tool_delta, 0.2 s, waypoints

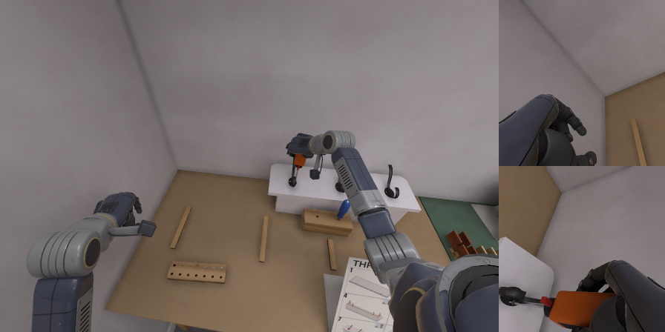R 196 555 603, 27 84 48, -87 0 49, 35, tips 6 19 124, 22 68 124, 5 70 124, -13 64 121, -27 67 109. L -293 492 295, -5 97 26, 20 26 -95, 13, tips 15 -27 124, 15 -67 126, 6 -43 74, -10 -41 66, -22 -39 60. Base. Camera 1707, 0 71 70, 100 0 0

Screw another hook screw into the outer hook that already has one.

R505499507501501500486t510539487i498479492m500485494r500499500l500499500 L500500500500500500501t500500500i500500500m500500500r500500500l500500500 B500500500
